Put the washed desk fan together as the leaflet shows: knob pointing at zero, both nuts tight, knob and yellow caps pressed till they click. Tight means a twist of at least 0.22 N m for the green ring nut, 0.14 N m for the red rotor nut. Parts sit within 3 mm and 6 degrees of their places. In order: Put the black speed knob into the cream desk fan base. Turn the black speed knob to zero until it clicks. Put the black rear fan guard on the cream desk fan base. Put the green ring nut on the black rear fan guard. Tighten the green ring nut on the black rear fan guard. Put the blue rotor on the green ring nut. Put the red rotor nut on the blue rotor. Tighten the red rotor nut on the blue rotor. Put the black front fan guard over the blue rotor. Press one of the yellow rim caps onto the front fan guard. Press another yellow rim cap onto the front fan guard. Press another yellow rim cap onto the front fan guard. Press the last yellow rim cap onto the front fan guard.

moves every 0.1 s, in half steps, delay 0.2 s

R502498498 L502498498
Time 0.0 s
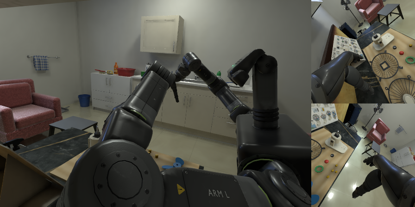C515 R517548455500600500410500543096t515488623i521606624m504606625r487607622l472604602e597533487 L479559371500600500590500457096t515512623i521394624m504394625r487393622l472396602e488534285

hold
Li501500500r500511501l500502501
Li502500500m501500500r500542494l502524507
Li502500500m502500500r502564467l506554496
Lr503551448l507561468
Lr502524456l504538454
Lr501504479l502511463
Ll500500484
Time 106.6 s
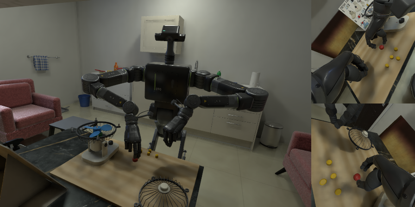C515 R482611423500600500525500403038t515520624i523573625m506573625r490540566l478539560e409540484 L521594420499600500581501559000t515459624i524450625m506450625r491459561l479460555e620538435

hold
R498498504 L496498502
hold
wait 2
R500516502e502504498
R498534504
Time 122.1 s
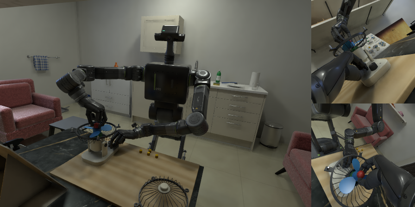C515 R434577428500600501600500499020t514528624i524564625m507563625r490540562l479539556e397525499 L448615442440567456554575540000t516452622i525448626m506450625r490458559l479460553e558575439

R504496500498600500500r500501497l500501498 Lr500501501l500501501
R504496500498588498500t503513496i499492498l500501498e489468545 Lt500501500i498505498m500502498r500501502l500501502
R504496500498580498500 Lr500501502
R504498500500578500500t503514496i499493498r500501498l500501499 Lt500499500i498505498m500502498r500500502l501500502
R504498502500576500500e500494504 Lt500496499i498506498m499504498r500499500l501500500e498500502
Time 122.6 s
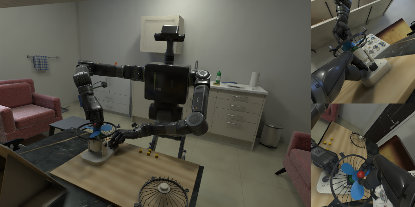C515 R434577428500600500562500422019t514528624i524563625m506562625r490541558l479540553e390519516 L448614442440566456554575539000t516453622i524449626m506451626r490458559l478460553e558575439

R504498502500578500500 Lt501495498i498507497m499505497r500499498l500499499
R504498500500584500500r499501499l500501499 Lt501494498l500499498
R504496500500590500500 Lt501493497i498508497m500505497r500499497l500499498
R504496500500600500500 Lt501495498i498506497m500504497l500499498
R504498498502608502500 Lt500504501i500501500m500500499r500499498l500499498
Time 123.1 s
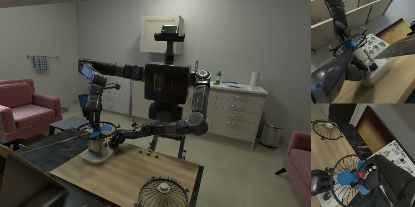C515 R434577428501600500498500400019t514528624i524563625m506562625r490542556l478541551e390517517 L448614442440567456554575539000t515453622i524450626m506451625r490458559l478459553e558575439

R504498498502614502500e544490401 Lt499504501m499500500r500501500l501500500
R502498498502614502500 Lm499500500r500501502l501501502
R502496500502618502500e558494404 Lr500501503
R502498500502618502500e566478409 Lt499504500l500501502
R504498500502618502500e575448417
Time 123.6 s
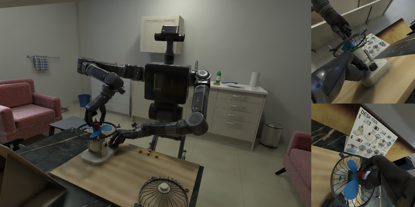C515 R434577428501600499419500442019t513528624i524562625m506562625r489542556l478542551e399516497 L448614442440567456554575539000t515453622i525448626m505450625r490458557l479459552e558575439

R502498500502616502500e580436431 Li500502499m500499500e498500500
R502496500502616500500t506514496r500501500e574448443 Lt500501500i499504499m500502500r500501501l500500501
R502496500502616500500e561474454 Lt499502501i499502499m500501500r499500500l501500500
R502496498502596500500e548486465 Lt499504501i499500500m500499500r500500499
R502496498502554500500 Lt499500500i499503499m500501499r500500499
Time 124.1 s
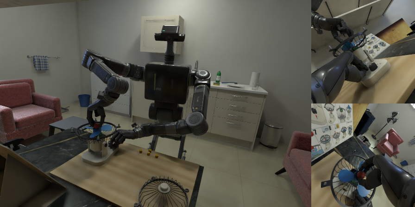C515 R434578428500600499408500539019t513528624i524562625m506562625r489543556l478542551e416505479 L448614442440566456553575539000t515454621i525450626m505450625r490458560l478460554e557575439

Lt500495498i498506497m500504497r500500499l500500499
Lt501494498i498507497m500505497r500499498l500499498
hold
Rt504511497i498494498m500495498 Lt500499501i498506498m501505499
Rt502504499i499498499m500498499 Lt500501501m501504499l500500501
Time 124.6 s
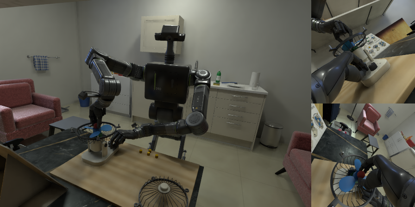C515 R434578428499600500433500574019t514529624i524563625m506562625r490543556l478542551e422503474 L448615442440567456554575540000t515452620i525450625m505450625r490458559l479459553e557574440

Rt500499500i500501500m500501500 Lt500501502m501505499r500501501
R500496500500498498500t500499500m500501500 Lt500500501r500501502l500501502
R502496502500496498500t500498500i501501500m500502500
R502498502502486500500t500498500i500502500m500502500
R502498502502474500500t500496500i500504500m500503500 Lr500500501
